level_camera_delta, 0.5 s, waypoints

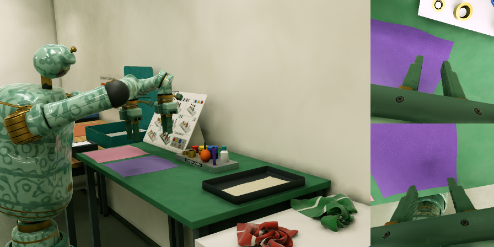R -232 346 1707, 0 100 0, 54 0 -84, 51. L -94 340 1783, 1 100 0, 54 -1 -84, 31. Base. Camera 1336, -1 17 98, 100 5 0

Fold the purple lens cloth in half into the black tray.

R482522509 L486524512500500500504 B500500500
